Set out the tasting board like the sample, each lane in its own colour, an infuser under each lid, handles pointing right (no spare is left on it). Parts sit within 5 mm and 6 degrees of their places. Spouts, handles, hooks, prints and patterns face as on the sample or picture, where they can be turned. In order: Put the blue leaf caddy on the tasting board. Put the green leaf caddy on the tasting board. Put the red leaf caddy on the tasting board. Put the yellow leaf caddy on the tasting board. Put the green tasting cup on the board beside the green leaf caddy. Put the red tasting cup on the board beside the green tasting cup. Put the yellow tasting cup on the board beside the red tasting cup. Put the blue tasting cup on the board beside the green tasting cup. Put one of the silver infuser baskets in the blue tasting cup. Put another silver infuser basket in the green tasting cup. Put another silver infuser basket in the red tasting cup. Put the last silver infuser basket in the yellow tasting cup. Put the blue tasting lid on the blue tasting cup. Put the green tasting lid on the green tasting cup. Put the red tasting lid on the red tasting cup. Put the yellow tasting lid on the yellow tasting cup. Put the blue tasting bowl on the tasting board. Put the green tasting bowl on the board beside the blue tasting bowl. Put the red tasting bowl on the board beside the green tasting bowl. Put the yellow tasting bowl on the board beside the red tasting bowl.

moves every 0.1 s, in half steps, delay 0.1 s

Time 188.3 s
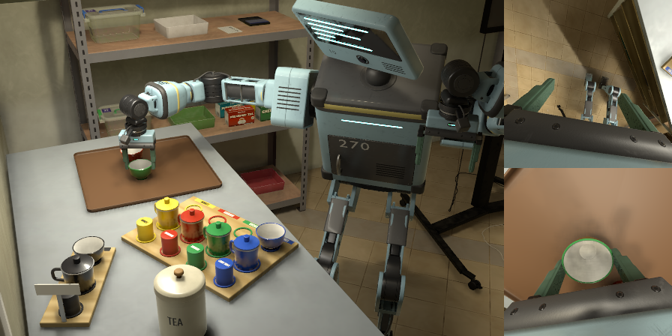C528 R405715657501600500400501501077e467661703 L614654540500600500406500533110e687622541

R506464495
R518460482
R533464467
R553478446
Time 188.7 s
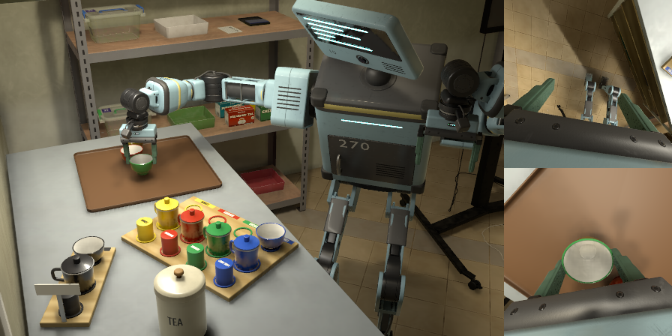C528 R409708653500600500400500501077e467661703 L614654540500600500406500533110e687622541

R567492431
R575498424e493494493
R577498424
R577500424
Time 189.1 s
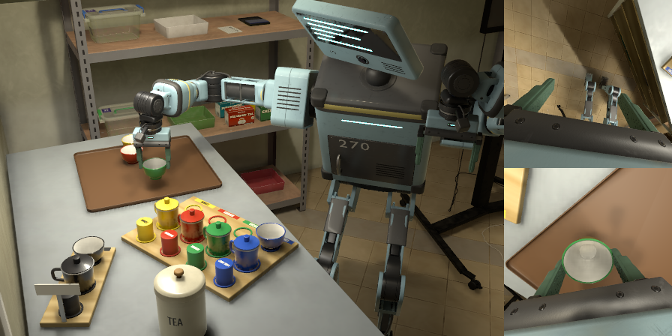C528 R424706638500600501400500501077e466660702 L614654540500600500406500533110e687623541

R577500422
R577500424
R577500424
R577500424
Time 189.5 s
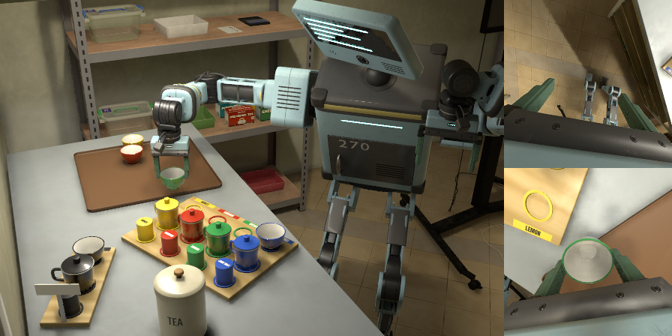C528 R441706621500600501400500501077e461659695 L614654540500600500406500533110e687623541

R577500424
R575500424
R575500426
R577500424
